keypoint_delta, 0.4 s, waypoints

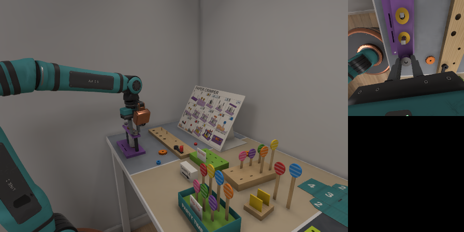R -203 357 893, 0 100 1, 79 0 62, 26. Base. Camera 1281, -1 31 95, 100 4 0

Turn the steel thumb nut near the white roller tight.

R501499499501500517499500483 B500500500
